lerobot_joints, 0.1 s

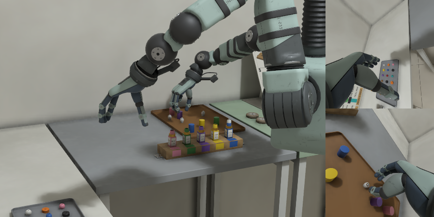R joints 109 45 0 47 -39 -50 -59, 567 -457 858, 0 0 -100, 67 74 0, 25, tips 12 21 104, 20 58 105, 6 58 106, -8 34 55. L joints 170 -13 -36 129 -34 -11 -11, 433 287 1053, 0 0 -100, -100 0 0, 81, tips 13 10 103, 18 -89 104, 3 -89 105, -11 -90 102. Torso joints 680. Base. Camera -109 1373 1444, 36 -89 -29, -92 -38 0
{"right_j1.pos": 108.6, "right_j2.pos": 44.6, "right_j3.pos": -0.2, "right_j4.pos": 46.9, "right_j5.pos": -39.5, "right_j6.pos": -50.1, "right_j7.pos": -59.0, "right_grip.pos": 31, "right_thumb_x.pos": 12.1, "right_thumb_y.pos": 20.7, "right_thumb_z.pos": 104.4, "right_index_x.pos": 19.9, "right_index_y.pos": 57.8, "right_index_z.pos": 105.4, "right_middle_x.pos": 5.7, "right_middle_y.pos": 58.0, "right_middle_z.pos": 105.6, "right_ring_x.pos": -8.1, "right_ring_y.pos": 33.8, "right_ring_z.pos": 55.4, "left_j1.pos": 169.9, "left_j2.pos": -12.7, "left_j3.pos": -35.8, "left_j4.pos": 129.4, "left_j5.pos": -34.2, "left_j6.pos": -11.0, "left_j7.pos": -11.3, "left_grip.pos": 100, "left_thumb_x.pos": 12.6, "left_thumb_y.pos": 10.3, "left_thumb_z.pos": 103.3, "left_index_x.pos": 17.7, "left_index_y.pos": -89.0, "left_index_z.pos": 104.3, "left_middle_x.pos": 3.4, "left_middle_y.pos": -89.5, "left_middle_z.pos": 105.3, "left_ring_x.pos": -10.6, "left_ring_y.pos": -90.1, "left_ring_z.pos": 102.1, "t1.pos": 680.2, "forward.pos": 0.0, "left.pos": 0.0, "turn_left.pos": 0.0}

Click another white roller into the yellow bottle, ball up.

{"right_j1.pos": 107.7, "right_j2.pos": 44.7, "right_j3.pos": 0.5, "right_j4.pos": 46.3, "right_j5.pos": -39.4, "right_j6.pos": -50.1, "right_j7.pos": -59.2, "right_grip.pos": 31, "right_thumb_x.pos": 12.2, "right_thumb_y.pos": 20.0, "right_thumb_z.pos": 104.4, "right_index_x.pos": 19.9, "right_index_y.pos": 58.2, "right_index_z.pos": 105.3, "right_middle_x.pos": 5.6, "right_middle_y.pos": 58.1, "right_middle_z.pos": 105.6, "right_ring_x.pos": -8.1, "right_ring_y.pos": 33.9, "right_ring_z.pos": 55.0, "left_j1.pos": 169.9, "left_j2.pos": -12.7, "left_j3.pos": -35.8, "left_j4.pos": 129.4, "left_j5.pos": -34.2, "left_j6.pos": -11.0, "left_j7.pos": -11.3, "left_grip.pos": 100, "left_thumb_x.pos": 12.6, "left_thumb_y.pos": 10.3, "left_thumb_z.pos": 103.3, "left_index_x.pos": 17.7, "left_index_y.pos": -89.0, "left_index_z.pos": 104.3, "left_middle_x.pos": 3.4, "left_middle_y.pos": -89.5, "left_middle_z.pos": 105.3, "left_ring_x.pos": -10.6, "left_ring_y.pos": -90.1, "left_ring_z.pos": 102.1, "t1.pos": 680.2, "forward.pos": 0.1, "left.pos": 0.1, "turn_left.pos": 0.0}
